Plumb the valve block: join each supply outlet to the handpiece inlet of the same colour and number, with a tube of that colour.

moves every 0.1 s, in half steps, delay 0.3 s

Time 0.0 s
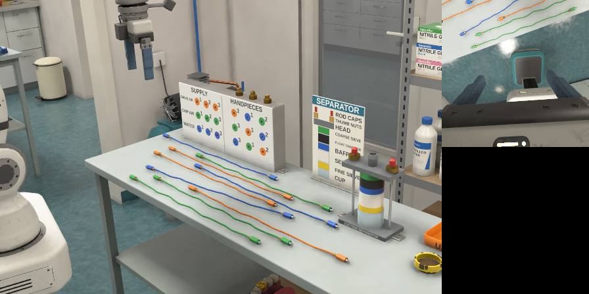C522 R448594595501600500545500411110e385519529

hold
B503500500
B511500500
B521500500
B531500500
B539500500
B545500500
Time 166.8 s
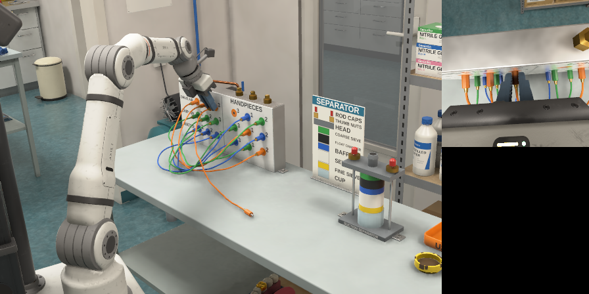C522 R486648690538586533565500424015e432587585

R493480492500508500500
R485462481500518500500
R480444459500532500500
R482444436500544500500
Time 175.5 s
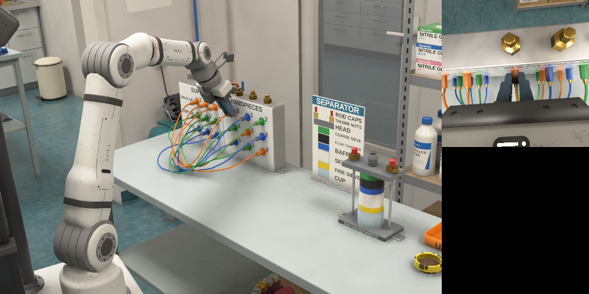C522 R500649674538586533565500424011e434583575

hold
hold
R497500496499500502510
R497500496499500502508
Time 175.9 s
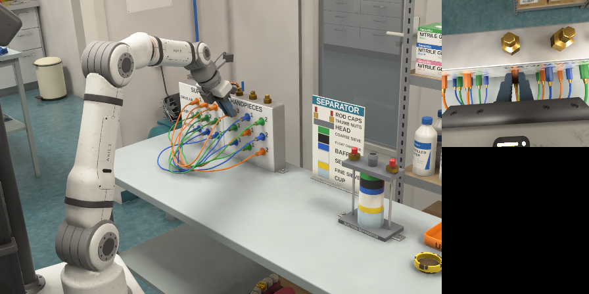C522 R500649674539586534565500424011e434582574

hold
hold
hold
hold
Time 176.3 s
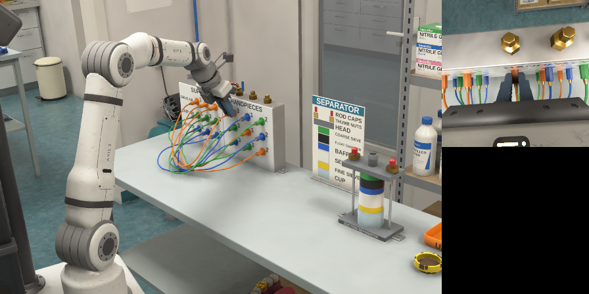C522 R500649674539586534565500424011e434582574

hold
hold
R491482491
R479462483
R465438472
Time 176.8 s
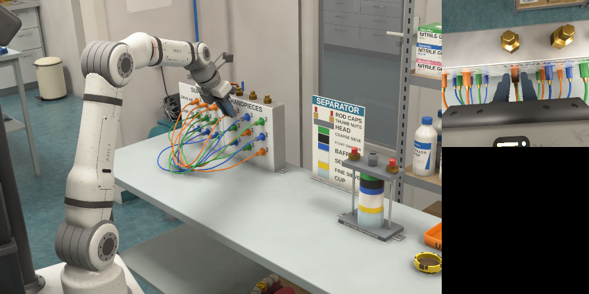C522 R500649673538586533565500424019e433582574

R458426464497500501500
R451420458496500505500
R447422454495500506540
R442436450495500506540
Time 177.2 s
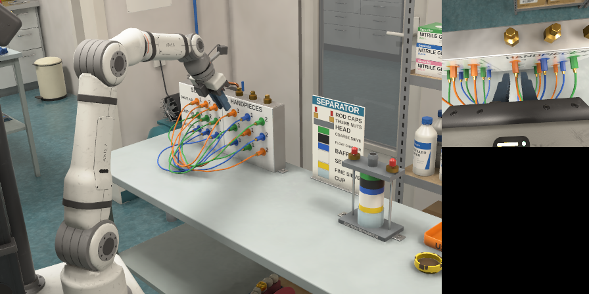C522 R495640669538586533565500424019e431580570

R440450449494500508540
R448468457494500508540
R464482469496500505540
R483496485496500503540
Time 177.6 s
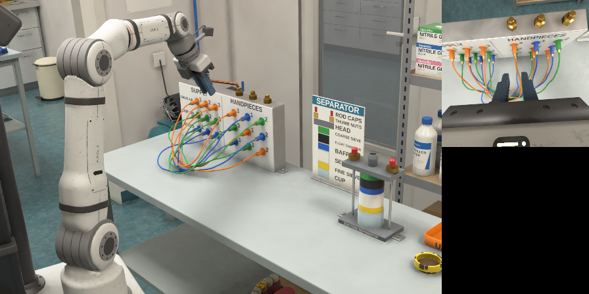C522 R484626659535589530565500424025e424577560

R494498495497500501540
R500502500499500502540
R500500500500500500540
R500500500500500500535
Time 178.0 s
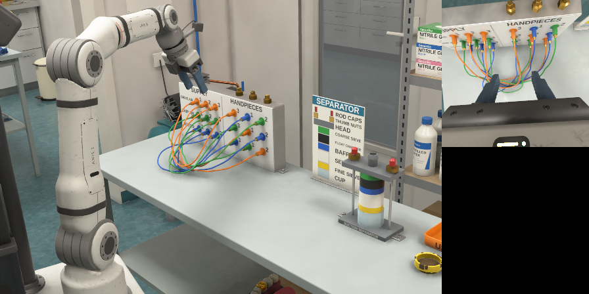C522 R477623654532590528565500424061e421576553

hold
hold
hold
hold
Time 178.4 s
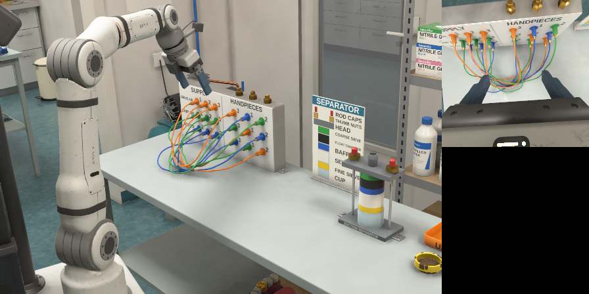C522 R477623654532591528565500424097e421576553

hold
hold
hold
hold
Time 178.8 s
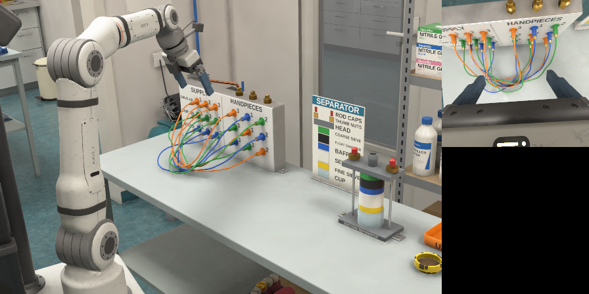C522 R477623654532591528565500424110e421576554

hold
hold
hold
hold
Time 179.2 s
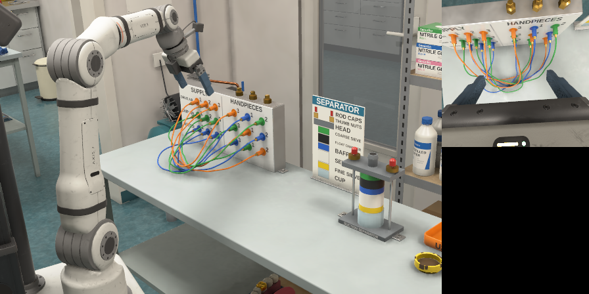C522 R477623654532591528565500424110e421576554

hold
hold
hold
hold
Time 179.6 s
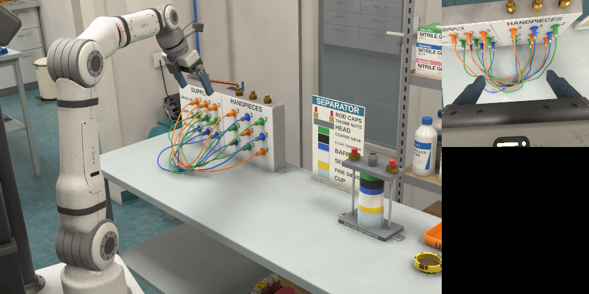C522 R477623654532591528565500424110e421576554

done
